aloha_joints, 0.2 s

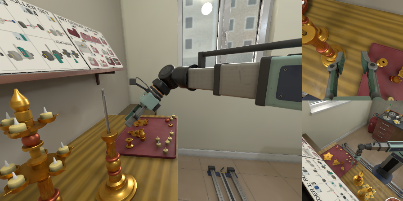R joints 42 89 73 69 44 -69 109, 656 -343 203, 69 26 -67, 35 -94 0, 37. Torso joints 694. Camera 474 121 403, 19 -95 -25, -98 -18 -6
[0.730, 1.558, 0.073, 0.069, 0.775, -1.211, 1.904, 0.39, 0.694]

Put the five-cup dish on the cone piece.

[0.793, 1.528, 0.101, 0.096, 0.794, -1.232, 1.836, 0.39, 0.694]
